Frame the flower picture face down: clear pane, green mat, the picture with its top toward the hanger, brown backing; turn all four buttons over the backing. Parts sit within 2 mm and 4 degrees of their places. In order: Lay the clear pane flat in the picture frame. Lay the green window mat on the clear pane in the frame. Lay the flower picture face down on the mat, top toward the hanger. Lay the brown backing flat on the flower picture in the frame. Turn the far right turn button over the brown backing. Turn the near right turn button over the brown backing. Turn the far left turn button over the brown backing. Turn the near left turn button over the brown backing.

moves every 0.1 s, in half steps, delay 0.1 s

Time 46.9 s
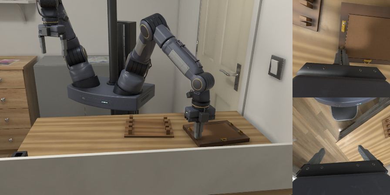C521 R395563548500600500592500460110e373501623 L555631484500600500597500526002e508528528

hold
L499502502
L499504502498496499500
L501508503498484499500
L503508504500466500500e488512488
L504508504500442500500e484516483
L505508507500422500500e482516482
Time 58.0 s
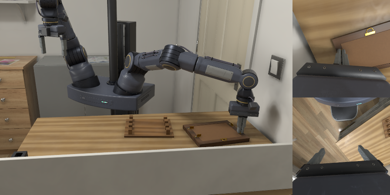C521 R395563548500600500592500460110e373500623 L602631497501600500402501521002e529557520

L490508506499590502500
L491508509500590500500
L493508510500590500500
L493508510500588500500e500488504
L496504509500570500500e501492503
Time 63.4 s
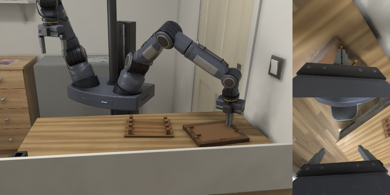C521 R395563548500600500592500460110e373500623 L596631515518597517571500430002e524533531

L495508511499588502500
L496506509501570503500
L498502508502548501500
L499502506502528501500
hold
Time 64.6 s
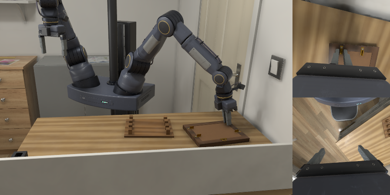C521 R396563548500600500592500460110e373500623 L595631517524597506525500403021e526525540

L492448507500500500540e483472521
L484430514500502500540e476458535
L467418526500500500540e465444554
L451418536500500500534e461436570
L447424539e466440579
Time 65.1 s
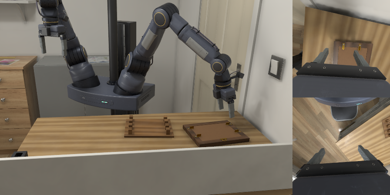C521 R395563548500600500592500460110e373500623 L591616519524597506524500403090e520516547

L454436535e475452579
L467456526
L478470518
hold
L497496505
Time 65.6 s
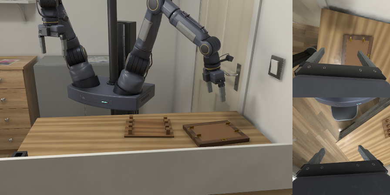C521 R395563548500600500592500460110e373500623 L581602527524597506524500403109e515504565

L499498502
hold
hold
hold
hold
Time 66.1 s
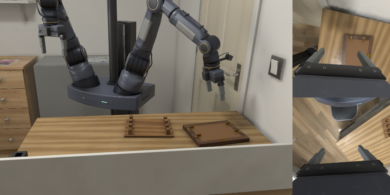C521 R395563548500600500592500460110e373500623 L581601527524597507524501403109e515504566

hold
hold
hold
hold
hold
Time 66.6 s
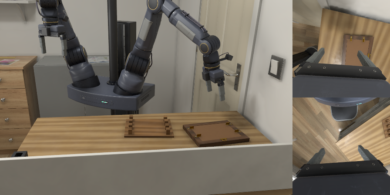C521 R395563548500600500592500460110e373500623 L581601527524597507524501403109e515504566

done
